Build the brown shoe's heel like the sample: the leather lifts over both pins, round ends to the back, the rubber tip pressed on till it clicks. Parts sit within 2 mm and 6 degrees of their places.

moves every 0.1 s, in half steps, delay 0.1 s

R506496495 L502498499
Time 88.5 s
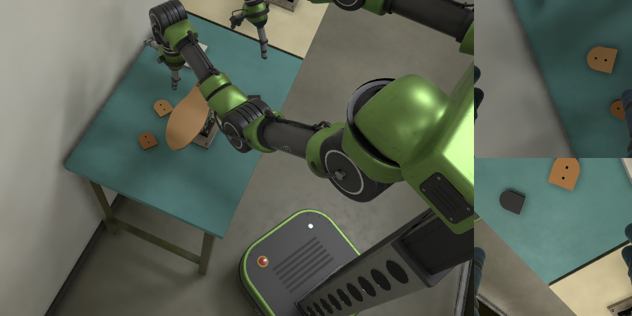C563 R542767489500600500441500580126t500425646i512574647m488574647e591673453 L475767458472588539552548429126t500575645i512426647m488426647e534718380

R500498500502500503500 L499502498502500503500
R490504510506498508500t500501500i500499500m500499500e516566488 L492508496506502505500
R489520528507508520500t500509500i500491500m500491500e534598492 L479522488511504512500
R497544547507524532500t500512500i500488500m500488500e558618501 L464538475515508516500
R516560558504540542500t500511500i500489500m500489500e584626505 L453544447509514518500
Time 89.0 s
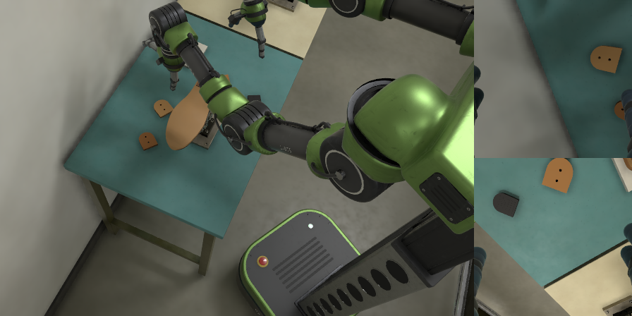C563 R539769492494600502442495581120t500430646i512568647m488568647e596686452 L473769458469585542549552431126t500575645i512426647m488426647e535721376

R535566556500548547500t500510499i500490499m500490499 L449540415501516514500
R552562543495548544500t500511500i500489500m500489500 L454526385492518509500
R566554525495546536500t500511500i500489500m500489500 L458512364488518504500
R577552500493542520500i500496500m500496500 L467498352489518506500
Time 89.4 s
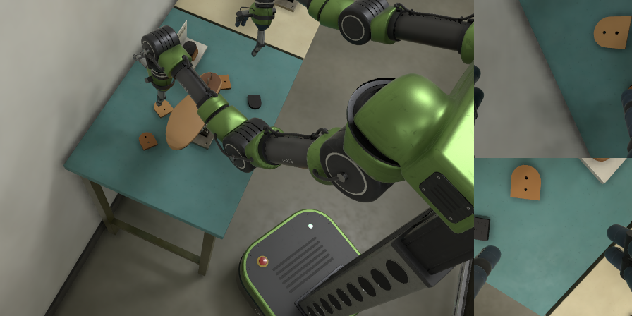C563 R544780502471596506468485593093t500444646i512554647m488554647e613708450 L465775444467583546539556427126t500575645i512426647m488426647e535727366

R585560474491542504500t500508500i500494500m500494500 L475488349497516510500
R587568445486540491500t500502500i500497500m500497500 L492482349502512513500
R586578421478538481500t500503500i500496500m500496500 L510478353508506514500
R574580402478532477500t500508500i500494500m500494500 L528478370511500514500
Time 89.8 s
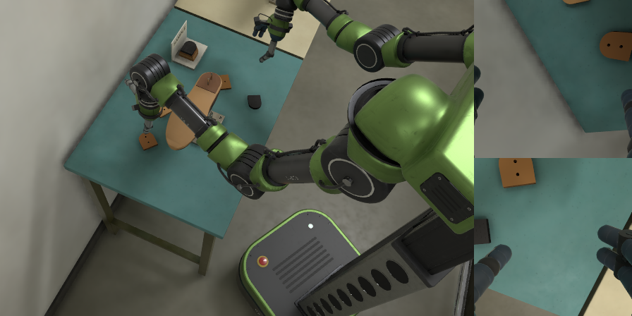C563 R558791497471595507492490599079t500452646i512548647m488548647e625723441 L461774419467582547529557423126t500575645i512426647m488426647e542736351

R559578389476526475500t500519498i500486499m500486499 L539480391514496512500
R536566388484518472500t500504500i500496500m500496500 L537484420513496510500
R517554395492508469500t500494500i500503500m500503500 L529488446509496508500
R501538417500502470500 L517492470
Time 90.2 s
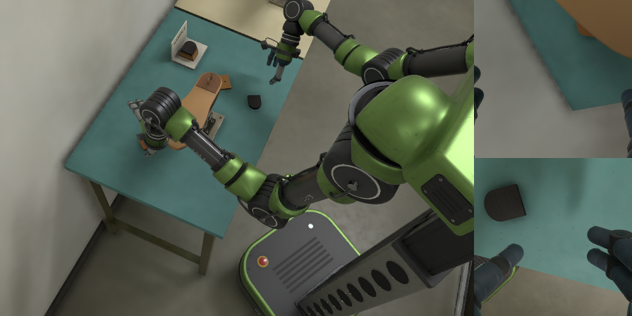C563 R567803479486599499506502600060t500462645i512540647m488540647e629730431 L466770401461575553526564428126t500575645i512426647m488426647e555741339

R495524439504498475500
R495512464504498485500
R497504482
R501500494502498499500
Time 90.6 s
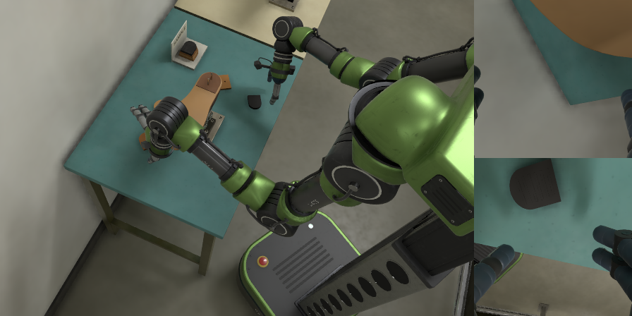C563 R567808469500600501506499600074t500454646i512545647m488545647e627731427 L467770399459574553525565428126t500575645i512426647m488426647e556742338

hold
hold
hold
hold
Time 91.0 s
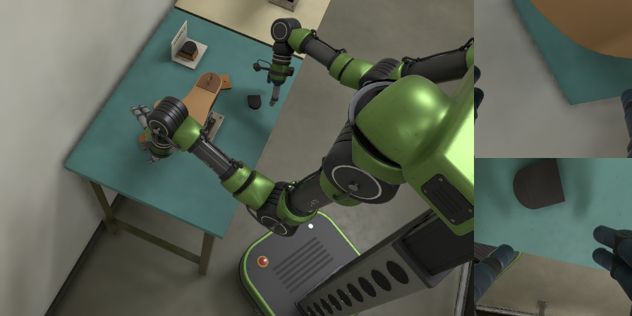C563 R567808469500600501505499600074t500454646i512545647m488545647e627731427 L467770399459574553525565428126t500575645i512426647m488426647e556742338

hold
L503498498
R503498498
hold
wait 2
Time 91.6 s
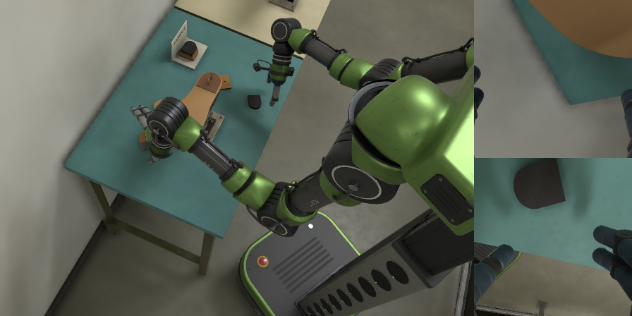C563 R567808469500600501505499600074t500454646i512545647m488545647e627731427 L468770398459574553525565428126t500575645i512426647m488426647e556742338

B501499501
B508496508
B520490521
B533483535
L499502508500500500500 B543478546
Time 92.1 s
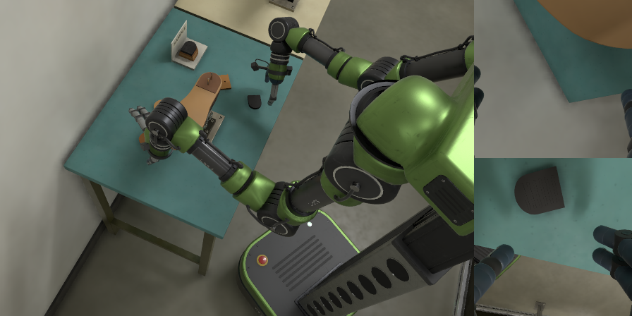C563 R562807471500600502501498600074t500454646i512545647m488545647e622731434 L465769397457574552528566430126t500575645i512426647m488426647e555741342

B550475552
B551474553
B548476550
B540480543
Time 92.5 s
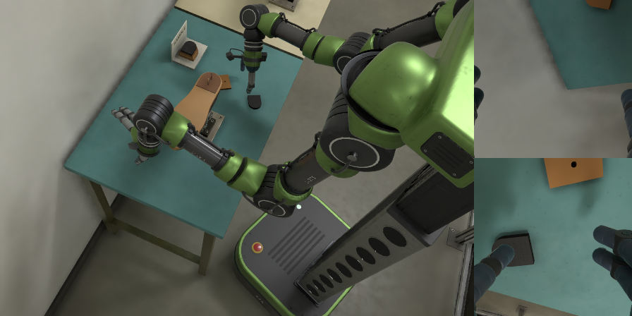C563 R539808484500600501487499599074t500454646i512545647m488545647e604731455 L454770397450574545538565434126t500575645i512426647m488426647e552742353

B529486532
B516492518
hold
hold
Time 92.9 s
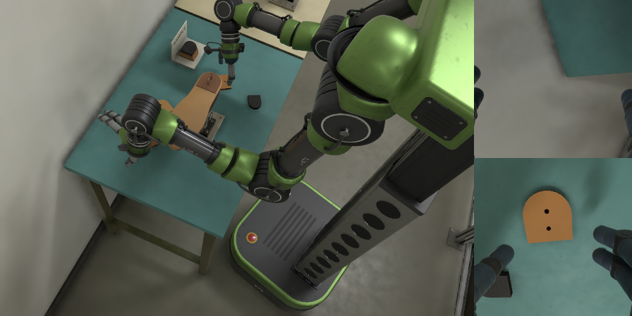C563 R526808488500600501479499598074t500454646i512545647m488545647e597731462 L449770394447574541543565437126t500575645i512426647m488426647e551742357

hold
hold
hold
hold
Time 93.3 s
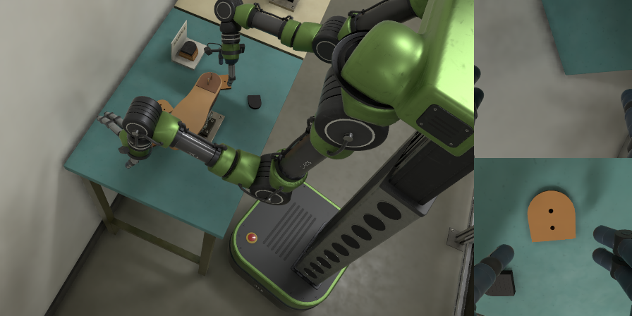C563 R527807487499600501479499598074t500454646i512545647m488545647e596731462 L449770393447574541543566438126t500575645i512426647m488426647e551742357

hold
R503498498500500500500
hold
R503498498
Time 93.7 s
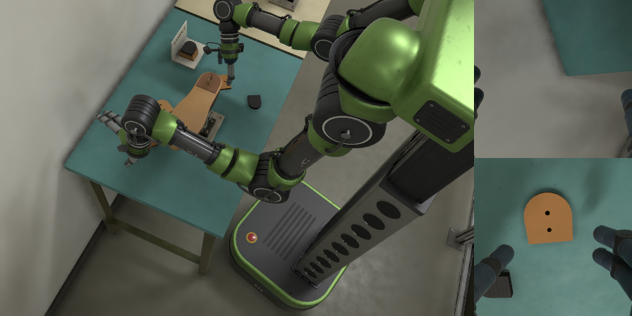C563 R527808487500600501479499598074t500454646i512545647m488545647e596731462 L449770394447574541543565438126t500575645i512426647m488426647e551742357

hold
hold
R506500505495502504500
R514498512493506508500
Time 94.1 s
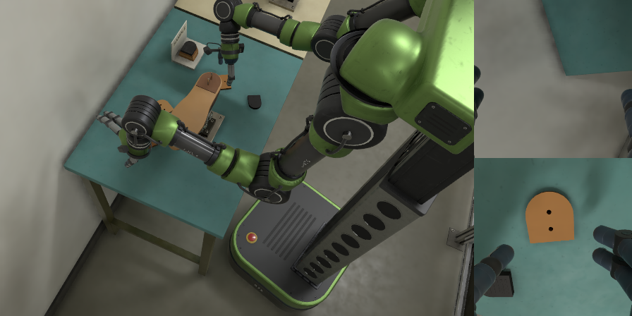C563 R527808487500600501479499598074t500454646i512545647m488545647e596731462 L449770393447574541543565438126t500575645i512426647m488426647e551742357

R528500527485512514500
R536500535483516518500
R525504524
R503508500495504506500
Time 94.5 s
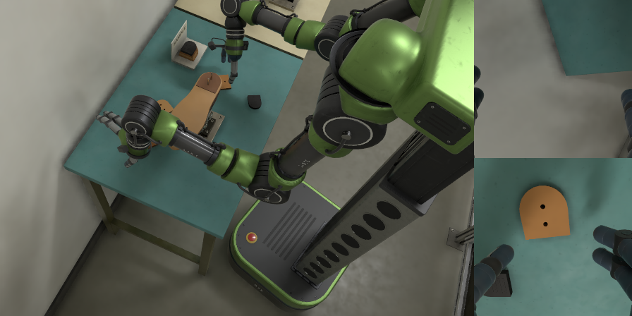C563 R531808491492599493485505599074t500454646i512545647m488545647e602733464 L449770393447574541543565438126t500575645i512426647m488426647e551742357

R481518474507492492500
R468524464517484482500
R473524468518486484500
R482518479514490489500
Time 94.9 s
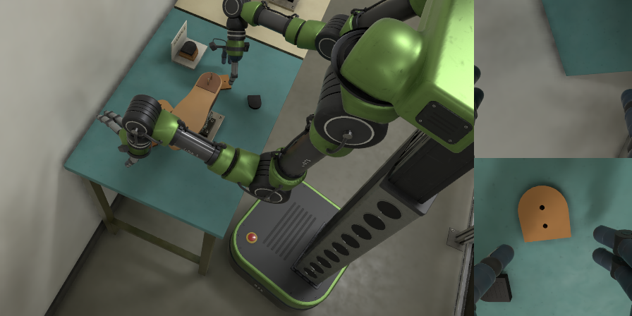C563 R528811488497600497481502598074t500454646i512545647m488545647e596730463 L449770394447574541543565438126t500575645i512426647m488426647e551742357

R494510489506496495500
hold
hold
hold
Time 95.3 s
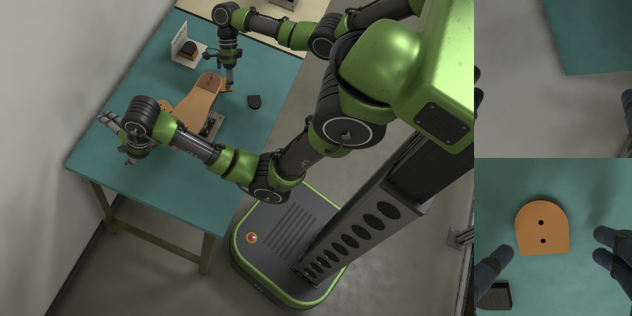C563 R526813486500600501479499598074t500454646i512545647m488545647e594730462 L449770393447574541543565438126t500575645i512426647m488426647e551742357

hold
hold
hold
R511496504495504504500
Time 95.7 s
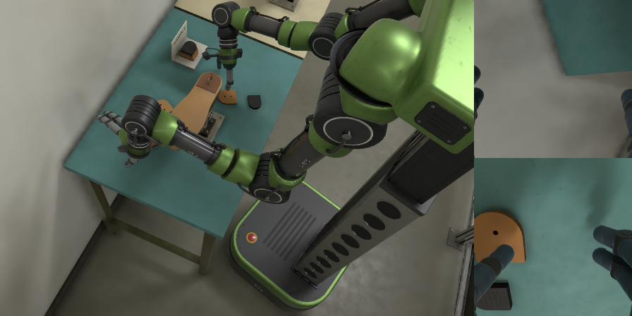C563 R526813486500600501479499598074t500454646i512545647m488545647e594730463 L449770393447574541543565438126t500575645i512426647m488426647e551742357

R523494510490510510500
R544490515482518516500
R558486514480522520500
R564482499485522516500
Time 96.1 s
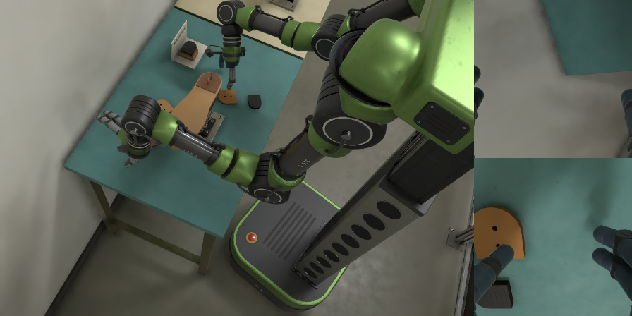C563 R530812488494600495485504599074t500454646i512545647m488545647e602733462 L449770393447574541543565438126t500575645i512426647m488426647e551742357

R559480476491520512500
R539486448498514507500
R515494429500510503500
R483510420510498490500
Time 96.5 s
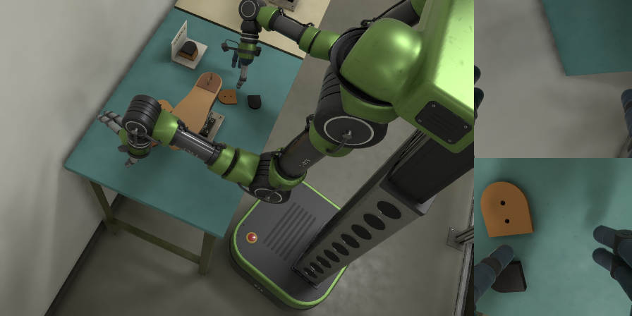C563 R538809483486599491495509600074t500454646i512545647m488545647e614739455 L449770393447574541543565438126t500575645i512426647m488426647e551742357

R464522425519488478500
R463526443519484476500
R474520465514488482500
R488512484
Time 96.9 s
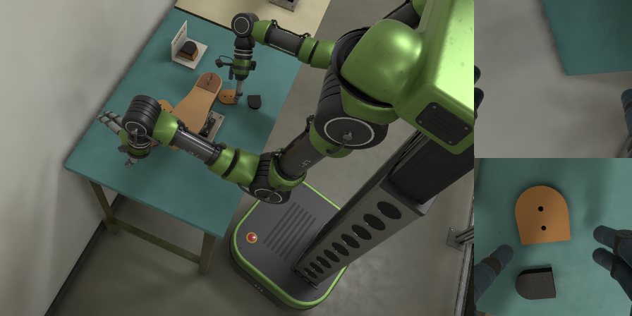C563 R533813472497600499490500600074t500454646i512545647m488545647e608738452 L449770393447574541543565438126t500575645i512426647m488426647e551742358

hold
hold
hold
hold
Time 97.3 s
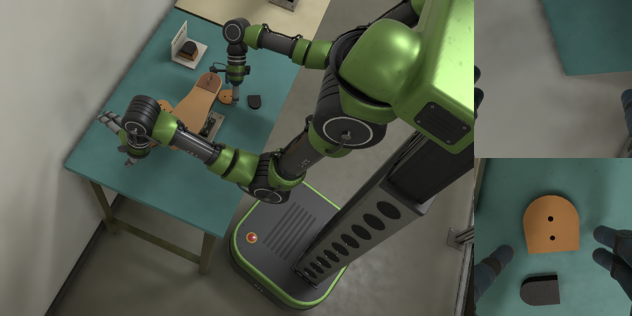C563 R532814471500600501489499599074t500454646i512545647m488545647e607737452 L449770393447574541543565438126t500575645i512426647m488426647e551742357

hold
R502506499
R502514499502502499500t500504500i500496500m500496500
R502522499t500503500i500498500m500498500
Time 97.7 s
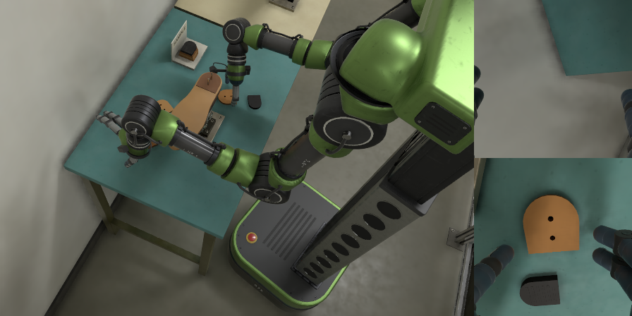C563 R532815471500600501489499599074t500454646i512545647m488545647e607737452 L449770393447574541543565438126t500575645i512426647m488426647e551742357

R502524499i500497500m500497500
R502522499t500503500i500498500m500498500
R500520500t500505500i500496500m500496500
R503518500t500502500i500499500m500499500
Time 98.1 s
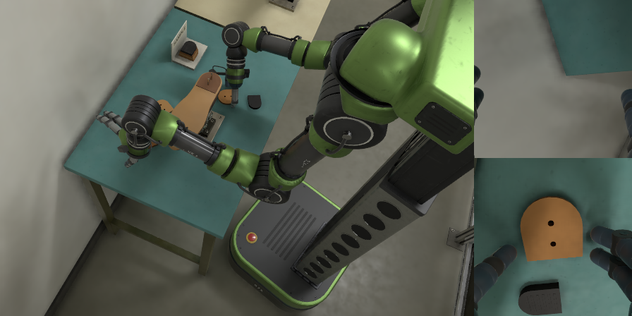C563 R532819471500600502490498599067t500458646i512542647m488542647e605737453 L449770393447574541543565438126t500575645i512426647m488426647e551742357

R503516500t500499500
R503510500
Rt500505500i500495500m500495500
hold
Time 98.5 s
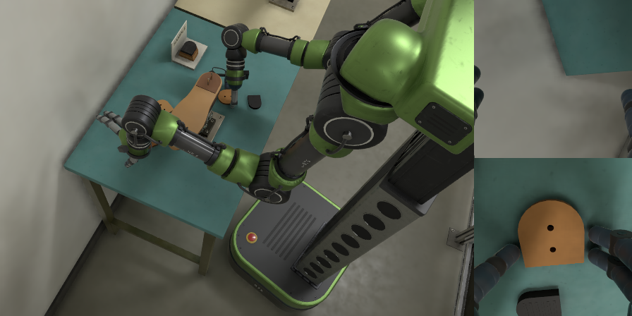C563 R532820471500600501490499599064t500459645i512541647m488541647e604736454 L449770393447574541543566438126t500575645i512426647m488426647e551741357

hold
Ri500495500m500495500
Rt500505500i500495500m500495500
Rt500501500i500495500m500495500
